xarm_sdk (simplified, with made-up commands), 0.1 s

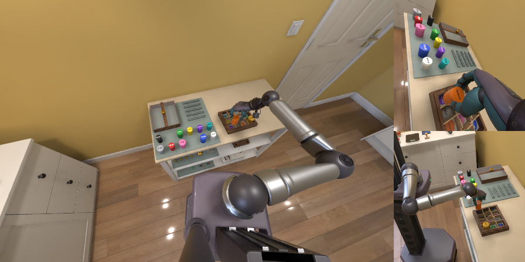R 524 -72 140, -1 0 -100, 45 89 0, 33, tips 16 22 124, 24 70 125, 7 70 125, -10 42 56, -22 42 51. Base. Camera 10 155 812, 51 2 -86, 4 -100 0
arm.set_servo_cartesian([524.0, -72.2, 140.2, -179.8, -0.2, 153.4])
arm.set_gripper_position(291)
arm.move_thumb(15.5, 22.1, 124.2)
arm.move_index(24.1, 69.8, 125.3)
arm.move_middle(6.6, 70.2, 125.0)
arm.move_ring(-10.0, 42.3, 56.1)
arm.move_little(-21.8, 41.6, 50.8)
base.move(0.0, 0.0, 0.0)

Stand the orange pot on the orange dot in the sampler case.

arm.set_servo_cartesian([552.7, -132.6, 140.7, -179.9, -0.3, 153.9])
arm.set_gripper_position(160)
arm.move_thumb(19.7, 63.3, 106.9)
arm.move_index(21.0, 47.6, 117.2)
arm.move_middle(5.6, 48.7, 116.1)
arm.move_ring(-10.1, 42.5, 55.9)
arm.move_little(-21.5, 41.6, 50.7)
base.move(-0.1, -0.1, 0.0)
